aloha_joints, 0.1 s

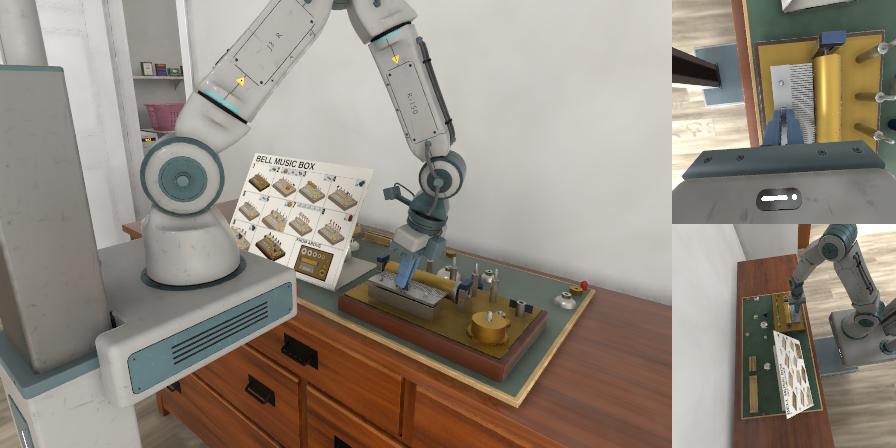R joints 32 35 -11 123 32 39 21, 372 -211 111, 1 29 -96, 100 -2 1, 7. Torso joints 611. Base. Camera -273 -589 462, 72 62 -31, 65 -76 0
[0.564, 0.604, -0.196, 2.149, 0.561, 0.675, 0.366, 0.06, 0.611, 0.000, 0.000, 0.000]

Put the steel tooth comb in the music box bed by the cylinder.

[0.569, 0.616, -0.190, 2.149, 0.568, 0.663, 0.358, 0.01, 0.611, 0.000, 0.000, 0.000]
